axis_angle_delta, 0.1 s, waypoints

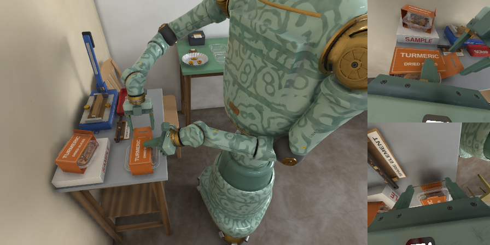R 461 -185 847, 8 28 -96, -96 27 0, 80. L 463 -78 859, 79 -46 -41, -50 -86 0, 0. Base. Camera 501 427 1454, -25 -66 -71, -93 37 -2

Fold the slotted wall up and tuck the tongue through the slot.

right position: 0.5 1.8 1.1; rotation: 0.95 -0.30 0.01 6.6; gripper: 7.5
left position: 0.0 0.0 -0.1; rotation: 0.71 0.69 0.12 0.3; gripper: 0.1
base: -0.1 0.0 0.0
